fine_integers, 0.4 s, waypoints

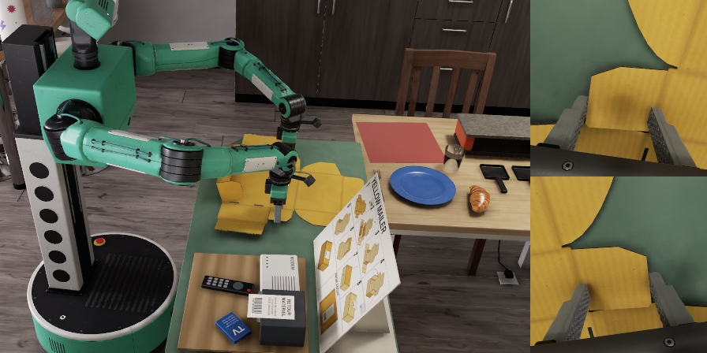R 673 -158 21, 1 0 -100, -2 -100 0, 61. L 681 153 22, -1 1 -100, -3 -100 -1, 62. Base. Camera 731 -1632 1208, -6 81 -58, 99 10 4
67332,-15756,2149,31398,-342,114,6117,68103,15343,2232,-31357,408,119,6185,0,0,0

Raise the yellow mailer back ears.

67315,-14835,3629,30665,-384,88,5950,68084,14460,3684,-30671,469,109,6007,5,9,-1
